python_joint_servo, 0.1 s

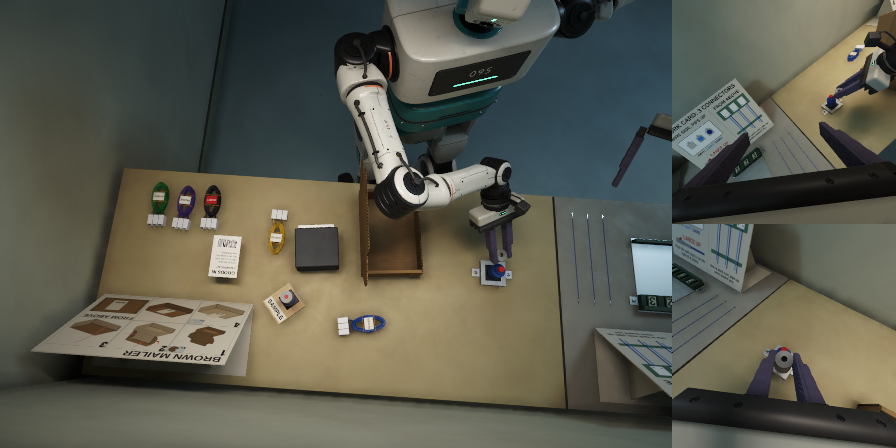R joints 93 2 -119 105 -140 72 113, 493 52 115, 67 11 -74, 16 -99 0, 30. L joints 48 105 -46 124 -67 38 -37, 461 342 319, 65 -41 -64, -69 -68 -26, 128. Torso joints 398. Base. Camera 601 -433 1256, -25 7 -96, 25 97 1
right.servo_j([1.630, 0.038, -2.078, 1.834, -2.439, 1.254, 1.968])
right.gripper.move(0.030)
left.servo_j([0.829, 1.840, -0.798, 2.159, -1.165, 0.655, -0.646])
left.gripper.move(0.128)
torso.move(0.398)
base.move(0.000, 0.000, 0.000)

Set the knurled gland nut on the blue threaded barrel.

right.servo_j([1.647, 0.037, -2.071, 1.748, -2.352, 1.170, 1.882])
right.gripper.move(0.000)
